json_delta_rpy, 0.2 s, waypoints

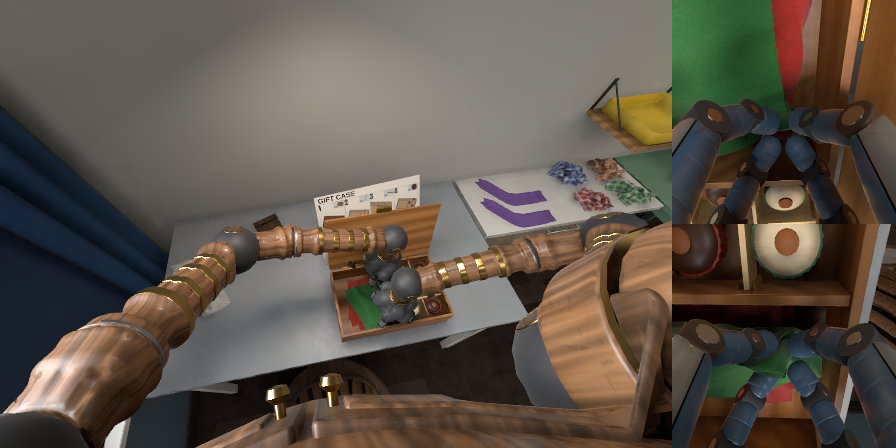R 327 -243 82, 3 0 -100, -70 71 -2, 20, tips 0 -22 178, 19 0 177, 0 18 177, -20 0 177. L 463 -245 85, 5 0 -100, 71 70 4, 16, tips 0 19 179, 18 0 177, 0 -17 177, -16 0 177. Base. Camera 106 -18 1007, 55 -11 -83, -19 -98 0

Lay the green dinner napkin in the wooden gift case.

{"right": {"position": {"x": 1.6, "y": 2.0, "z": 0.3}, "grip": 0.21, "thumb": {"thumb_x": 0.0, "thumb_y": -8.0, "thumb_z": 1.0}, "index": {"index_x": 10.0, "index_y": 0.0, "index_z": 1.0}, "middle": {"middle_x": 0.0, "middle_y": 12.0, "middle_z": 2.0}, "ring": {"ring_x": -10.5, "ring_y": -0.6, "ring_z": 2.1}}, "left": {"position": {"x": -0.6, "y": 1.4, "z": -3.9}, "rotation": {"roll": -0.1, "pitch": 0.0, "yaw": 0.0}, "grip": 0.18, "thumb": {"thumb_x": 0.0, "thumb_y": 8.8, "thumb_z": -0.1}, "index": {"index_x": 8.0, "index_y": 0.0, "index_z": 2.0}, "middle": {"middle_x": 0.0, "middle_y": -9.0, "middle_z": 2.0}, "ring": {"ring_x": -10.0, "ring_y": 0.0, "ring_z": 2.0}}, "base": {"forward": -0.1, "left": 0.1, "turn_left": 0.0}}
